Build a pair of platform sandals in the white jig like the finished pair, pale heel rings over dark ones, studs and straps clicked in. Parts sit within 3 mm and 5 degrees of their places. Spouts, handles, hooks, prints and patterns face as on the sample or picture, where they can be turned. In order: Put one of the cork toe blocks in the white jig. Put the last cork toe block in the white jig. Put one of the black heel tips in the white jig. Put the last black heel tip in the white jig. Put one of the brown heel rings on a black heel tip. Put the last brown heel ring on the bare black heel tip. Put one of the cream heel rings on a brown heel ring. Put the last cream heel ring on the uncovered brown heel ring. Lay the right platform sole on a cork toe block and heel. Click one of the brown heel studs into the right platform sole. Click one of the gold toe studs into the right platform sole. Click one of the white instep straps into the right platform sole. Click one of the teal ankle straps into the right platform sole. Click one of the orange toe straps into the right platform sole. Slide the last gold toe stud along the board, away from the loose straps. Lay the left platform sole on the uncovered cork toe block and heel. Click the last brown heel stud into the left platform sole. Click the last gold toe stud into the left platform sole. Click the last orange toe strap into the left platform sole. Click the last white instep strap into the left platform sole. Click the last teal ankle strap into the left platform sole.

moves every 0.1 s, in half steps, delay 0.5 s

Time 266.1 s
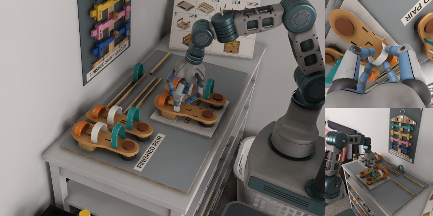C535 R528688532484598507411483542033t500474658i536500660m500527657r463500660e607602525

Rt500508496i461500480m500482489r539500481
Rt500507496i462500481r538500481
Rt500506496i463500482m500484490r537500482
Rt500506497m500485491r536500483
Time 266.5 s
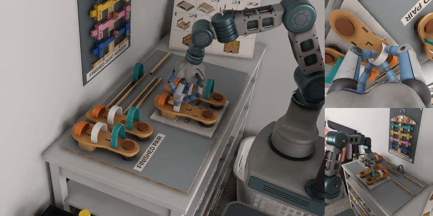C535 R528688532484598507411483542013t500484653i535500660m500516653r464500659e607602525

Ri464500483
hold
Rt500506497
R500506500i465500483m500486491r535500484
R500512500t500505497
R500516500
R500518500
R500524500m500485491
R500528500t500506497i463500482m500484490r536500483
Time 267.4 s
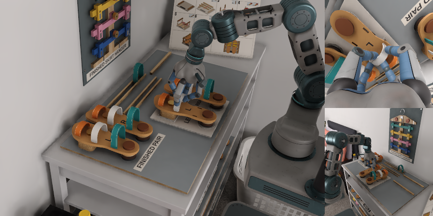C535 R528688532484598507411483542010t500486653i535500659m500515653r464500659e607602525

Rt500506497i462500482m500483489r538500482
R502526500i461500481m500482488r539500481
Rt500506496m500481488
Ri461500480
